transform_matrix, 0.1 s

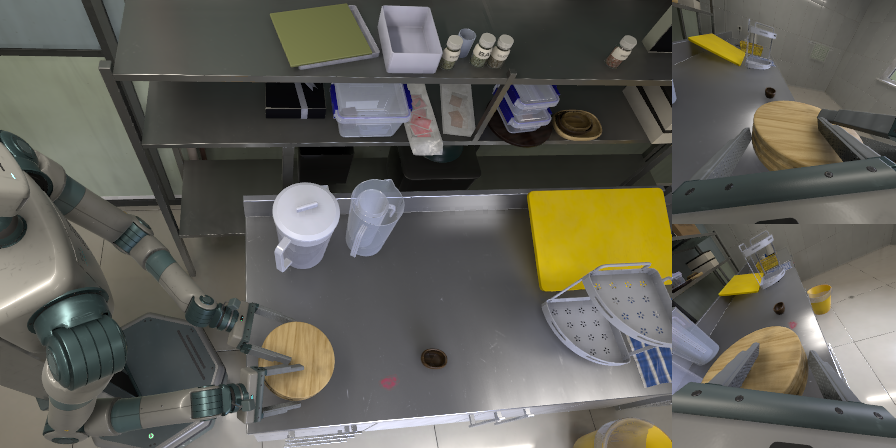R 405 -444 185, 83 -27 -50, -52 -70 -49, 90. L 452 -324 184, 65 -68 -35, -56 -73 39, 123. Camera 249 -605 1523, 35 34 -87, 82 -56 11
right matrix: 0.215 -0.522 0.825 0.405 -0.660 -0.701 -0.271 -0.444 0.720 -0.486 -0.495 0.185; gripper: 0.090
left matrix: 0.519 -0.560 0.646 0.452 0.055 -0.732 -0.679 -0.324 0.853 0.388 -0.350 0.184; gripper: 0.123

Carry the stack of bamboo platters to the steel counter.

right matrix: 0.208 -0.486 0.849 0.413 -0.689 -0.689 -0.226 -0.432 0.695 -0.538 -0.477 0.189; gripper: 0.087
left matrix: 0.530 -0.593 0.606 0.441 0.063 -0.685 -0.726 -0.339 0.845 0.423 -0.326 0.190; gripper: 0.118
